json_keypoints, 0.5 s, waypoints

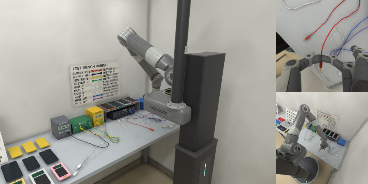R 394 -202 120, 4 -3 -100, 83 -55 5, 0, tips 0 -13 158, 30 99 174, 0 7 160, -30 100 174. Base. Camera -559 854 721, 71 -64 -30, -67 -74 1
{"arm": {"points": [389.7, -197.8, 240.2, 386.1, -196.2, 119.9, 402.7, -207.3, 120.9], "thumb": [0.0, -13.0, 157.5], "index": [30.3, 98.5, 174.3], "middle": [0.0, 6.9, 159.8], "ring": [-30.3, 99.6, 173.9]}, "base": [0.0, 0.0, 0.000]}

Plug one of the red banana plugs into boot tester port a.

{"arm": {"points": [387.3, -156.4, 368.5, 380.3, -156.2, 248.3, 399.6, -161.3, 248.8], "thumb": [0.0, -4.7, 152.8], "index": [30.3, 95.6, 176.3], "middle": [0.0, -6.1, 152.1], "ring": [-30.3, 94.7, 175.8]}}
